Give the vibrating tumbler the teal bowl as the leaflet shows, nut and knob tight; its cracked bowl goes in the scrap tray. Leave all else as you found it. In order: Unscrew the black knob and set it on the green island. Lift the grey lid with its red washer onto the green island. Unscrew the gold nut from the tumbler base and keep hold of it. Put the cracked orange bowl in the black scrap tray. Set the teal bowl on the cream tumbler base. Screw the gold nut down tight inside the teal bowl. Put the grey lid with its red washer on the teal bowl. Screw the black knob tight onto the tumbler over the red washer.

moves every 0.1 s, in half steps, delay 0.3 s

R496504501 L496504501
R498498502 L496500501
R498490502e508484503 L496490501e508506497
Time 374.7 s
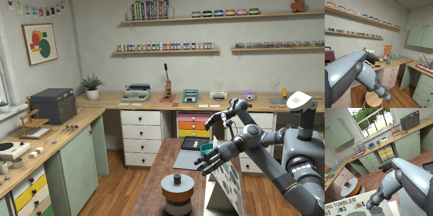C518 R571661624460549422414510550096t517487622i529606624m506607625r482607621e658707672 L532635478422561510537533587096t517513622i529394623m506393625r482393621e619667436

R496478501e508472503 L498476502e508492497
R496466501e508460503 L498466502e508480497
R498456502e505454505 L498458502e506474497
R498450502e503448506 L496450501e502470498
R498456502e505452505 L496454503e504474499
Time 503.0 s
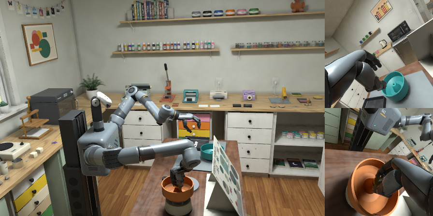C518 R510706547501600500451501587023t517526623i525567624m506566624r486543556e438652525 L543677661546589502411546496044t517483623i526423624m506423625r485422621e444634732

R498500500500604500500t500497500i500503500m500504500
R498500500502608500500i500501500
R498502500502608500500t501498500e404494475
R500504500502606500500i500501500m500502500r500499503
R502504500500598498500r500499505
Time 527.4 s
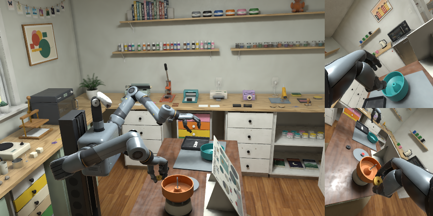C518 R488677522509600497574495567022t516526624i525566625m506563624r486543556e384655513 L544677661546589502411546496044t517483623i526423624m506423625r485422621e444634732

R481496479500538498500
R483494480500536498500
R483496480500536498500
R482494481501536496500
R482496481502536498500
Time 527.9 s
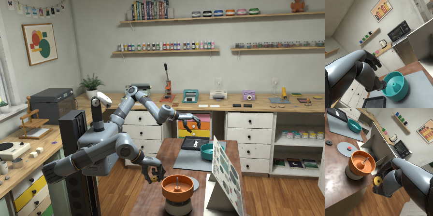C518 R483675516511599494592492538022t516526624i525566625m506563624r486543556e374661515 L543677661546589502411546496044t517483623i526423624m506423625r485422621e444634732

R484496484500532498500
R488498486500526498500
R491498491500520498500
R495500495500514500500
R496500497e502504498
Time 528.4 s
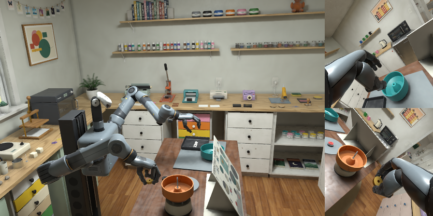C518 R479673511511599492599489508022t516526624i525566625m506563624r486543556e367663518 L543677661546589502411546496044t517483623i526423624m506423625r485422621e444634731

R498500500500504500500e504506497
R500502500
hold
hold
hold
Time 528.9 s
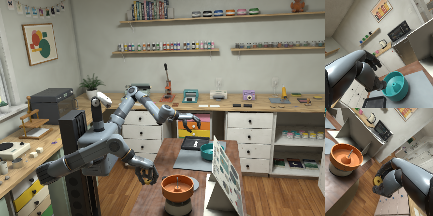C518 R477672509511599491599489498022t516526624i525566625m506563624r486543556e365664518 L544676661546589502411546496044t517483623i526423624m506423625r485422621e444634732

hold
L501500504
L502496514500498498500
L504490527
L507484537501496496500
L508480547501494494500e477502519
L506476557501492494500e471500522
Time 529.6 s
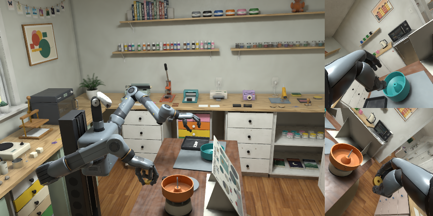C518 R477673509511599491599489498022t516526624i525566625m506563624r486543556e365664518 L544676663546589503412546495044t517483623i526423624m506423625r485422621e444634732

L505472567499490492500e468506528
L504474575497490492500e467512534
L504476579497490494500e467518536
L501478581497490494500e469526538
L500486579495492493500e468534540
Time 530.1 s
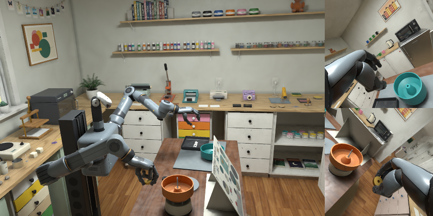C518 R477673509511599491599489498022t516526624i525566625m506563624r486543556e365664518 L545669677551586506415552489044t517483623i526423624m506423625r485422621e437636738

L498494574493494495500e470540540
L497502566490496497500e477546539
L497512552488498498500e485554536
L499522536488502498500
L504530517486506498500e504568529
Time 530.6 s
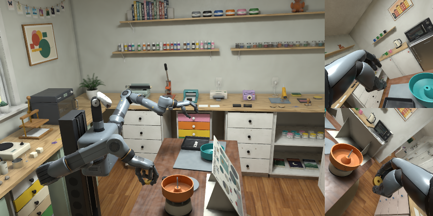C518 R477673509511599491599489498022t516526624i525566625m506563624r486543556e365664518 L545663698556583504419555481044t517483623i526423624m506423625r485422621e429644749

L507532495484508500500e517566520
L510530471482512500500e531564510
L513528449480516499500e540566503
L516524427480518499500e551564497
L513520403480522497500e565560482
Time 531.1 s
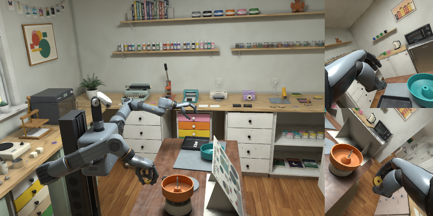C518 R478672510511599491599489498022t516526624i525566625m506563624r486543556e365664518 L545669702557582491419553477044t517483623i526423624m506423625r485422621e429662758

Re504498499 L508514380482526498500e572550473
L498508361486530498500e577538464
L486500345490532497500e579526456
L472496333493536495500e582514446
L458494329497538494500e579504440
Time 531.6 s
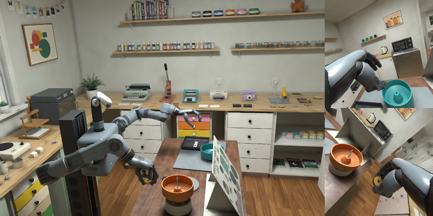C518 R478672509511599491599489498022t516526624i525566625m506563624r486543556e365664518 L548674676553578466415551485044t517483623i526423624m506423625r485422621e443679756

L444492331501538492500e575492433
L430494333505538493500e570486429
L420498344507536491500e564476426
Re502500498 L412500355510534489500e554466427
L407506366512534487500e546462425
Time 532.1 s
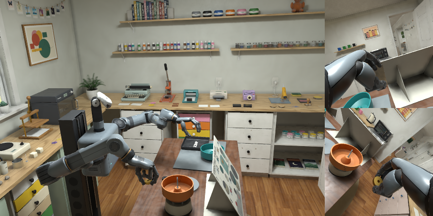C518 R478673509511599491599489498022t516526624i525566625m506563624r486543556e365664518 L538672630542575449417555512044t517483623i526423624m506423625r485422621e465683741

L408510385514532488500e537460432
L410516401514528488500e529458435
L414520416514526488500e521454436
L423524429514522488500e516456444
L433522443514520488500e511462451
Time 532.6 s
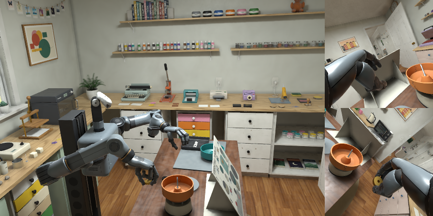C518 R477673509511599491599489498022t516526624i525566625m506563624r486543556e365664518 L514673593534577446432560543044t517483623i526423624m506423625r485422621e480675721

L440522454512518489500e506464456
L452522465511514491500e503468464
L463518477509510493500e501476474
L474516484507508495500e500482482
L485510490503504496500e500486488
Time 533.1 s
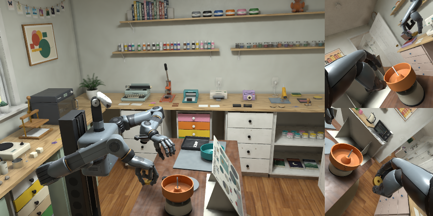C518 R477673509511599491599489498022t516526624i525566625m506563624r486543556e365664518 L495679576533580450448560561044t517483623i526423624m506423625r485422621e484665706

L494506497
hold
hold
hold
hold
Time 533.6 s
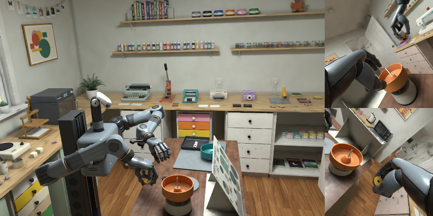C518 R477673509511599491599489498022t516526624i525566625m506563624r486543556e365664518 L489681572534581452454559566044t517483623i526423624m506423625r485422621e485662701

hold
L507504507
L511504510
L513504510
hold
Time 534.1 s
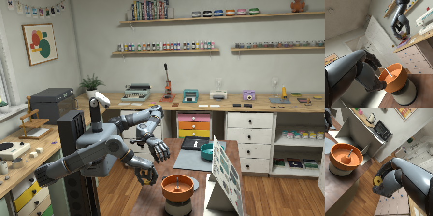C518 R477673509511599491599488498022t516526624i525566625m506563624r486543556e366664518 L489681572534581452454559566044t517483623i526423624m506423625r485422621e484662702

hold
L514506502
L521510493
R511500508 L531518478
L539524465
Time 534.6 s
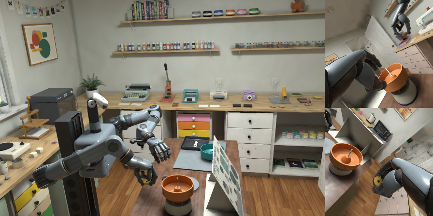C518 R476673509512599491599488498022t516526624i525566625m506563624r486543556e367663517 L489681572534581452454559566044t517483623i526423624m506423625r485422621e484663705

L535532462
L524536469
L512532483e505498444
L504524497
Rt501516496i499489497 L502516502
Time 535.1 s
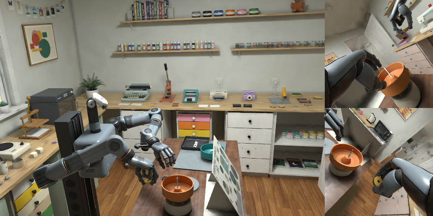C518 R477673509511599491599489498022t516526624i525566625m506563624r486543556e369662517 L497687565534581452453558566044t517483623i526423624m506423625r485422621e486667700

L504510503
L506506503
hold
hold
hold
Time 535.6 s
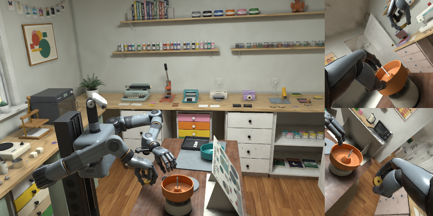C518 R477673509511599491599488498022t516526624i525566625m506564624r486543556e368662517 L497691563534581452454559566044t517483623i526423624m506423625r485422621e486670697

hold
hold
L504502501
hold
hold
L504500501
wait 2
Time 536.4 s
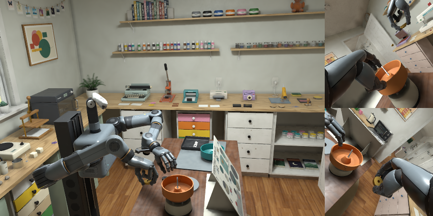C518 R477673509511599491599488498022t516526624i525566625m506564624r486543556e369662517 L497691563534581452453559566044t517483623i526423624m506423625r485422621e486670697

L502514498t500495500i500505500m500505500r500505500
L501526496500498500500
L501538494500496500500m500505500r500505500
L503542492500496500500t500497500m500501500r500503500
L503540494t501485497i499508499m500504499
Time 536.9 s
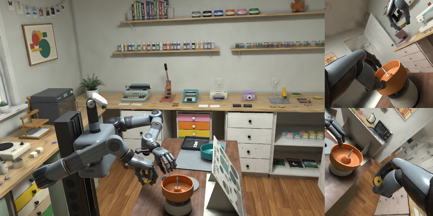C518 R477672509511599491599488498022t516526624i525566625m506564624r486543556e369662517 L496693562534581452453559566039t517481623i526425624m506425625r485425621e487671697

L502534500t500501500i500500501m500501500
L504530503t501490498i500506499m500505499e501498460
L504526503t500506501i500498500m500500501
L504518501
L506510501
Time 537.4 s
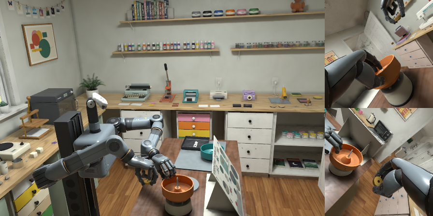C518 R477673509511599491599488498022t516526624i525566625m506564624r486543556e369662517 L496702561535581453452559565026t517473623i526431625m506430624r485429621e487677694

L506506503m500499500
Rt503516496
hold
hold
Lt500496501i500504501m500505500r500505500
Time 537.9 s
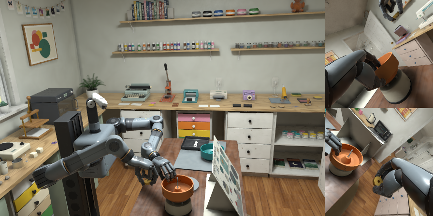C518 R477673509511599491599488498022t516526624i525566625m506564624r486543556e369662517 L496705561535581453452559565030t517477623i526430624m506430625r485429621e487679693

hold
Lt500496500i500505500m500505500r500505500
Lt500495500i499507500m500506500r500505500
Lt500495500i499507500m500505500r500505500
Lt500495500i499506500m500506500r500505500
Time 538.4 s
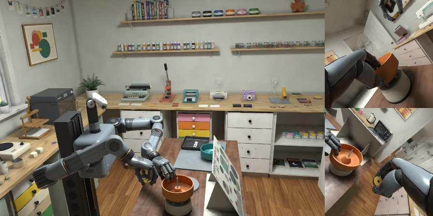C518 R477673509511599491599488498022t517526624i525566625m506563624r486543556e369662517 L496705561535581453452559565024t517474624i525433625m506434625r486433621e487679694

Lt500495500i499507500m500506500r500505500
Lt500495500i499507500m500506500r500506500
Lt500495500i500502500m500506500r500501500
Lt500497499i500505498m500501499r500501499
Lt502481493i499513495m500504497r500503499
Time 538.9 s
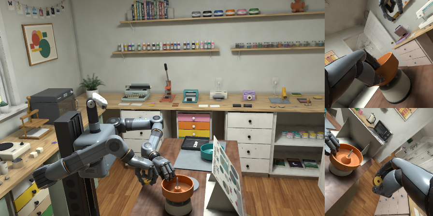C518 R477673509511599491599488498022t517526624i525566625m506563624r486543556e369662517 L496705561535581453452559565009t517467624i524442626m506443625r486440621e487679694

Lt504466484i498522490m500508495r500506498
Lt506456475i498527486m500511494r501507497
Lr501507497
L504500501i498524488
Lt507459476
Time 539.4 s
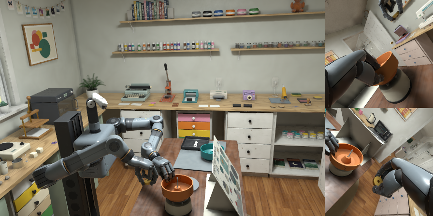C518 R477673509511599491599488498022t517526624i525566625m506563624r486543556e369662517 L496705561535581453452558566001t517464623i524447624m506448623r486442621e487679694

L504496501
L504490501
L504482503
L504480503
L504482503
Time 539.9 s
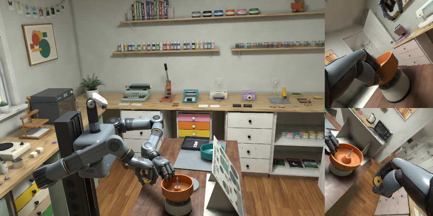C518 R477673509511599491599488498022t517526624i525566625m506563624r486543556e369662517 L496705561534582454451557566000t516464623i524447624m506448623r486443621e487678693

L504488501
hold
hold
hold
L506490501
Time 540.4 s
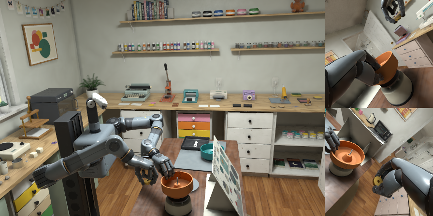C518 R477672509511599491599488498022t517526624i525566625m506563624r486543556e369662517 L496701561534582454451558566000t516464623i524447624m506448623r487443621e487676694

L506480501
L504472501
L504470501e499464462
L506470501
L506468501t509459476
L506458501
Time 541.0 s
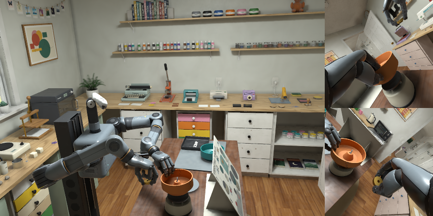C518 R477672509511599491599488498022t517526624i525566625m506563624r486543556e369662517 L496696561534582454451558566000t516464623i524447624m506448623r487443621e487674694

L506446501
L504440501e493446463
L506438503e491442464
L508438513498498500500e490446472
L512442528498494500500e488448482
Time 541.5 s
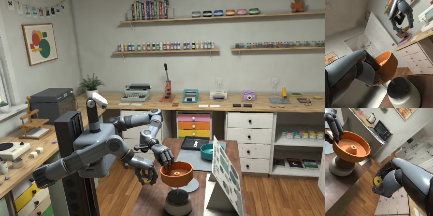C518 R477673509511599491599488498022t517526624i525566625m506563624r486543556e368662517 L496685561534582454451558566000t517464623i524448624m506448623r487443621e486667694

L516470561498486500500e489462505
L524494592498480500500e490478529
L530512607500478502500e489486539
L532518607500478502500e486488541
L530520607502476502500e483486538
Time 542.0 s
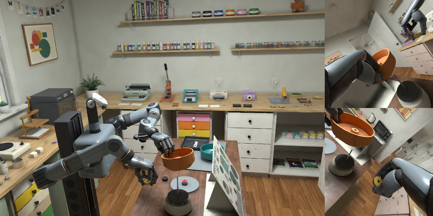C518 R477673509511599491599488498022t517526624i525566625m506563624r486543556e369662517 L498672570538581456447558562000t518462623i524447624m506449623r487445620e484658700

L530518605501476504500e481486538
L530516605502476502500e477484539
L528518605502476502500e475488539
L528518605502476502500e470488540
L527516598500478502500e471496536
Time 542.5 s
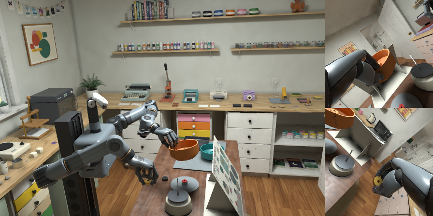C518 R477672509511599491599489498022t517526624i525566625m506563624r486543556e368662517 L505676598544583465434556549000t518462623i524447624m506449623r487445620e477659721

L520514573500482502500e500546518
L512512548502488500500e530606488
L509510536502492500500e538640473
Re487504506 L509506536500490500500e527638465
L505504537500490500500e515630460
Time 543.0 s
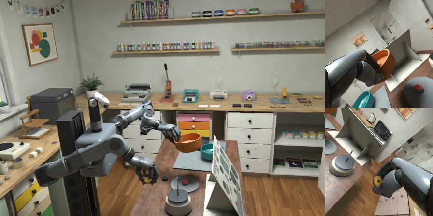C518 R478672510511599491599489498022t517526624i525566625m506563624r486543556e367663517 L511679623548584474425555536000t518462623i524447624m506449623r487445620e466664738

L503504553502486498500e497654447
L512512578502480500500e473676432
L527518600502476502500e457656432
L534524611502474502500e450614449
L533526613502474502500e455572474
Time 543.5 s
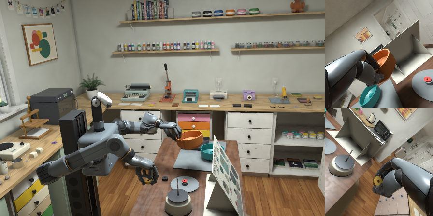C518 R477672509511599491599489498022t517526624i525566625m506563624r486543556e365664518 L514681636550584479421554529000t518462623i524447624m506449623r487445620e470702731

L533524613502474502500t506461477m500510495e461538503
L532522609502474502500
Rt501516496i499489496m500495498 L530518607502476502500
L528516605502476500500
L525516602502476500500
